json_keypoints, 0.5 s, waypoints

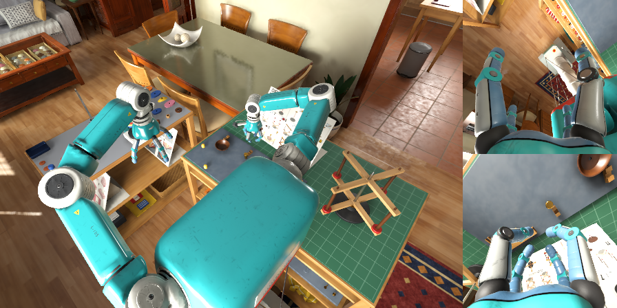R 369 -499 201, 0 -1 -100, 14 -99 1, 32, tips 0 -23 123, 22 0 122, 0 22 122, -22 0 122. L 419 -13 491, 1 0 -100, 0 -100 0, 126, tips 0 73 123, 73 0 123, 0 -73 123, -73 0 123. Base. Camera -184 231 1133, 45 -47 -76, -74 -68 -2
{"right": {"points": [369.3, -497.6, 320.8, 365.6, -473.8, 200.4, 373.0, -524.8, 201.1], "thumb": [0.0, -22.6, 122.6], "index": [22.1, 0.0, 122.1], "middle": [0.0, 22.3, 122.3], "ring": [-22.3, 0.0, 122.2]}, "left": {"points": [418.2, -12.8, 610.7, 418.6, -85.7, 490.7, 419.3, 60.4, 490.7], "thumb": [0.0, 72.7, 123.1], "index": [72.8, 0.0, 123.1], "middle": [0.0, -72.8, 123.1], "ring": [-72.7, 0.0, 123.1]}, "base": [0.0, 0.0, 0.000]}

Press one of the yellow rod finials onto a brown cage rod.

{"right": {"points": [478.2, -360.0, 244.4, 478.0, -332.3, 124.4, 480.1, -387.6, 124.4], "thumb": [0.0, -24.3, 123.6], "index": [24.6, 0.0, 123.1], "middle": [0.0, 25.2, 123.3], "ring": [-24.9, 0.0, 123.2]}, "left": {"points": [418.6, -12.4, 610.4, 419.0, -85.4, 490.4, 419.7, 60.7, 490.5], "ring": [-72.8, 0.0, 123.1]}, "base": [0.1, 0.0, 0.000]}
